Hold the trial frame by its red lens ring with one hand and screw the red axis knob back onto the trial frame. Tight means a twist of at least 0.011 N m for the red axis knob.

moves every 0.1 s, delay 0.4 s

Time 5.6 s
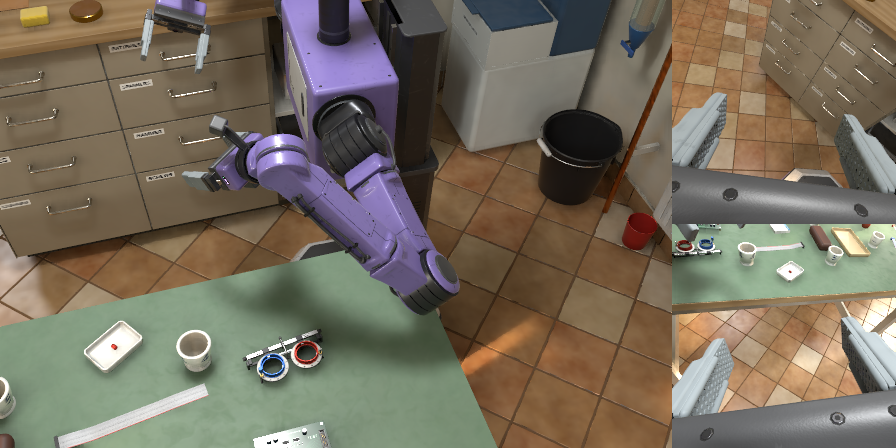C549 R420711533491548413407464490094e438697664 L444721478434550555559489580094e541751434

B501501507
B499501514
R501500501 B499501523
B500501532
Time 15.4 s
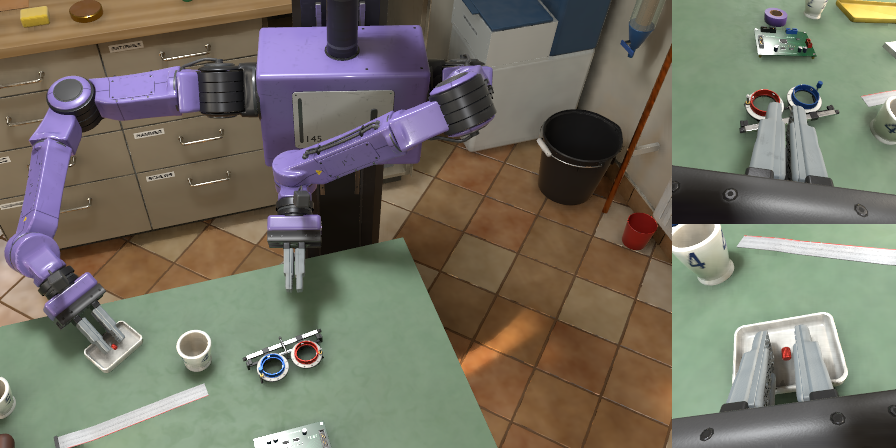C549 R403779418566553447437500422021e371732529 L484758434503541409400500497007e554692481

hold
hold
hold
R501487501501498504500 L500501499
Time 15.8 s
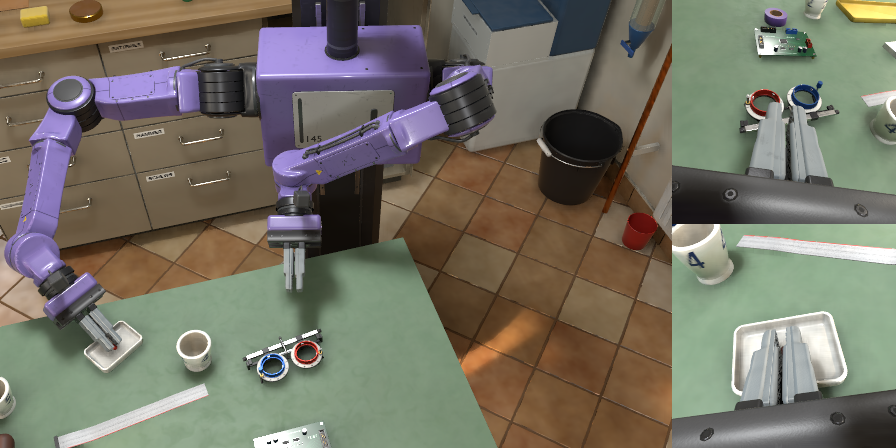C549 R403779418566553447437500422007e371732529 L484758434503541409400500497007e554692481

R503474501503496509500 L500502499
R510459501504493516500 L500503498
R518451500505492520500 L501504497
R528449499506491523500 L501504496500499500500
R537452498506491524500 L501504496
R545459498507491524500 L501504496
R551465497506491524500 L501505496
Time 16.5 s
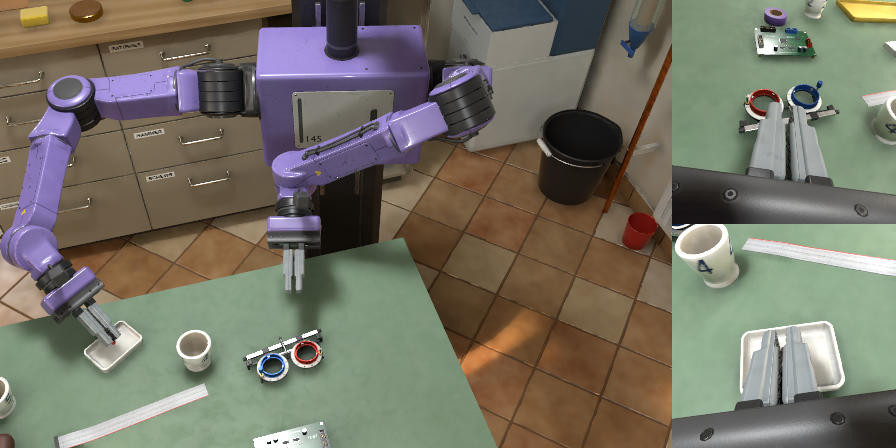C549 R404773419564559450440497420007e371731529 L484758433503541409400500497007e554692481

R556472497506490524500e520458459 L501505496
R559478496506490524500e526456456 L500505496
R561484497506490524500 L500505496
R562488496506490524500 L500505496500499500500
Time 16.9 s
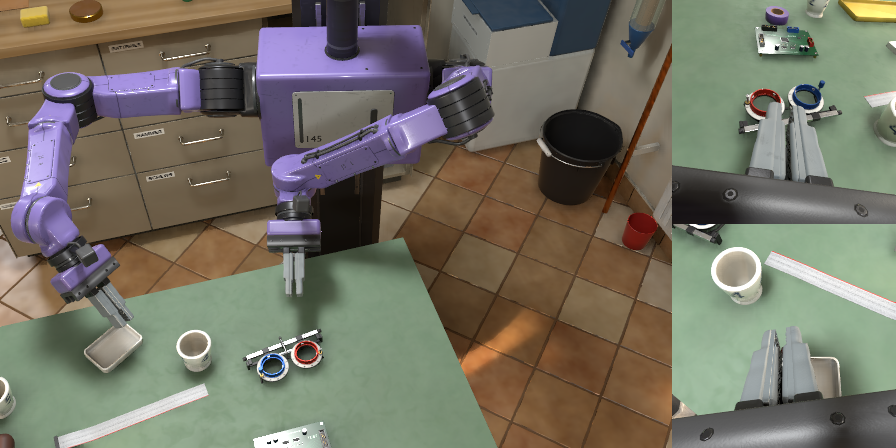C549 R414759418552576461450489414007e372724522 L484760432503541409400500496007e553693481

R563492497506490524500 L500505497
R563494496506491524500 L500504497
R563497497506491524500 L500504497
R563500497506491524500 L500504496
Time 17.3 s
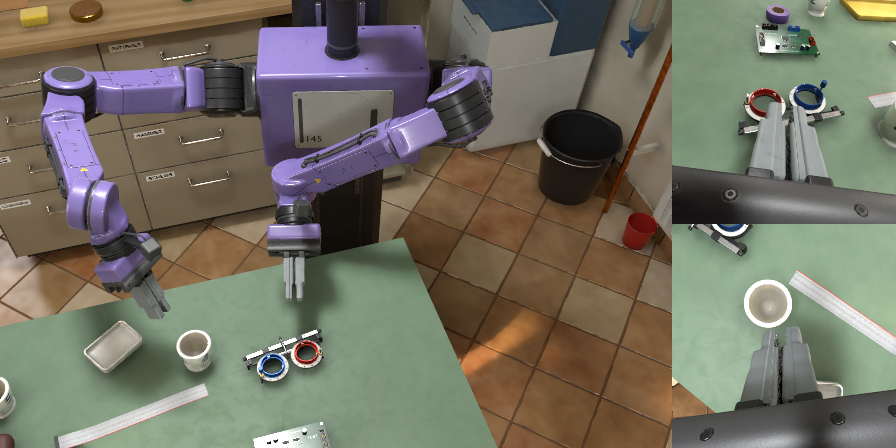C549 R429751417536588470461485409007e379710509 L484761431504541409400500496007e553694480

R563503497506490523500 L501505496
R563505497506490523500 L501505496
R563507497506490523500 L501505496
R563510498506490524500 L500504496500499500500
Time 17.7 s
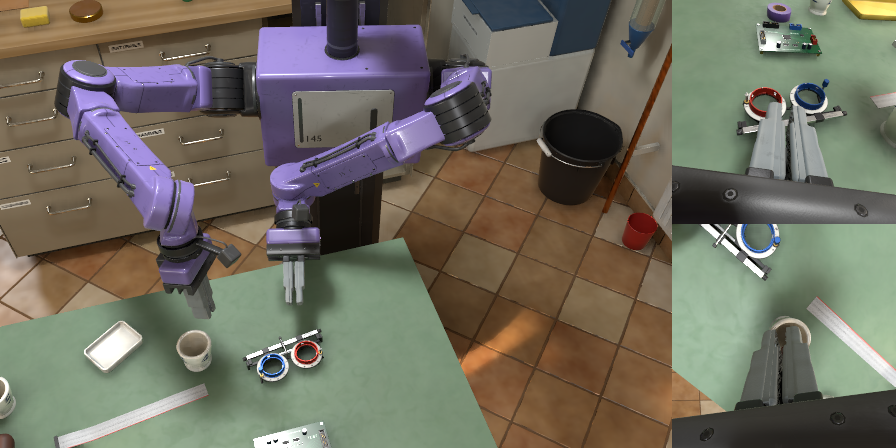C549 R451749415512597480477483404007e395696494 L484763430504541409400500495007e552695480

R562513498505490524500 L500504496
R561517499505490524500 L500504497
R559522501505490523500 L500505497
R554527503506490523500 L500505497
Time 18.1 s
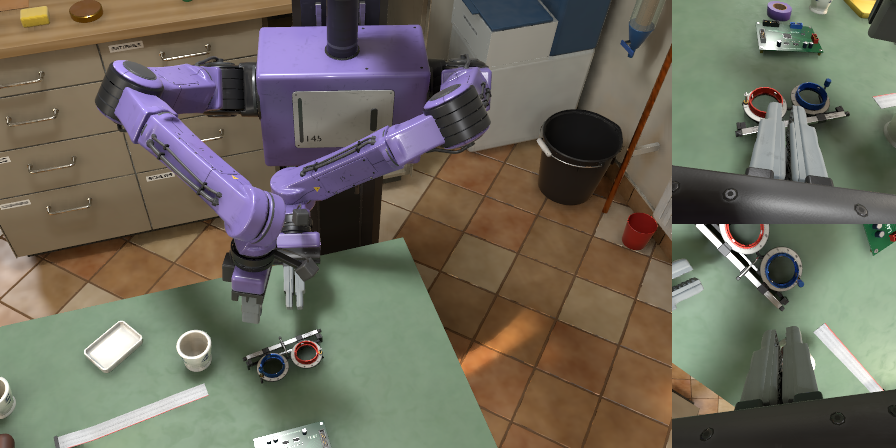C549 R470750414488599487492486401007e420688483 L484764428504541409400500495007e552696479

R542528505505491519500 L500504497
R527526506503493515500 L500503498
R513518505501496509500
hold
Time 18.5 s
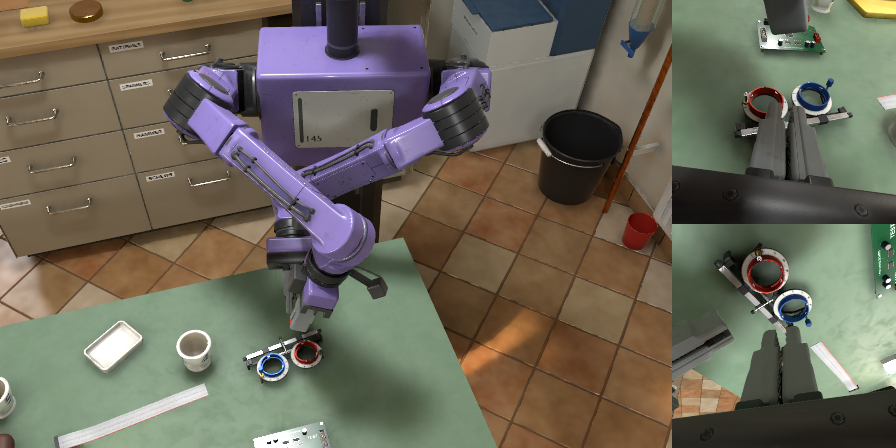C549 R489755414464593491505493400007e449691477 L484766427505541409400500494007e551697479

R501504501 L499500500
hold
hold
hold
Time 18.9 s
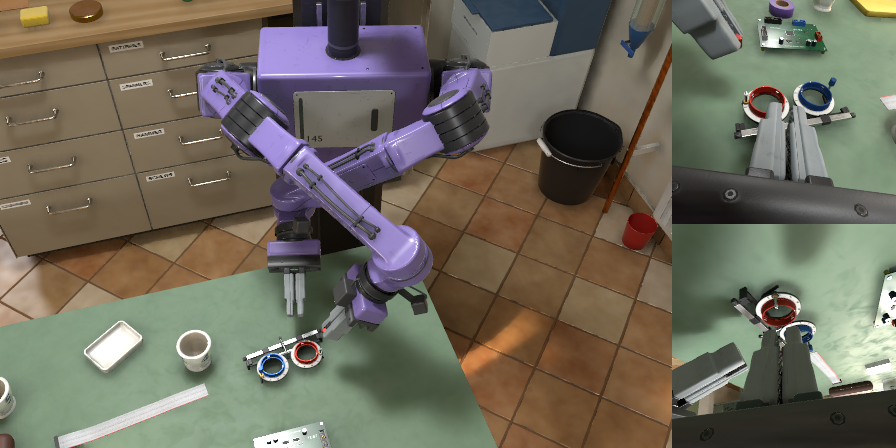C549 R499763415448585492514499401007e468700477 L485767426505541409400500494007e551698478

R499503500 L500500493
R497507501 L501500485
R496513501501499500500 L502501475
R495516500 L503503468
